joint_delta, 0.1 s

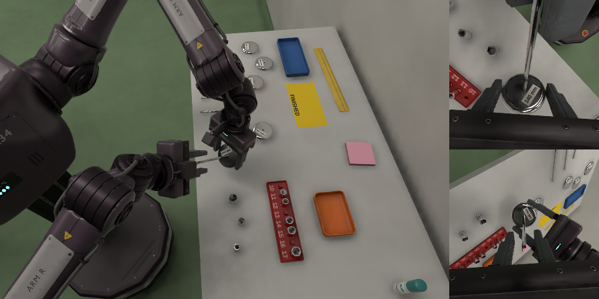R joints 75 -2 -63 93 -71 -20 146, 404 260 1035, 12 71 -69, -45 66 60, 30. L joints -17 135 3 115 -46 37 -143, 419 346 955, -2 -16 -99, -99 17 0, 69. Torso joints 669. Camera 632 39 1623, -30 41 -86, 82 58 -1

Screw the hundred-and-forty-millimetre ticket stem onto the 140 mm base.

R500502502503498501502499 L501500500500499501500490
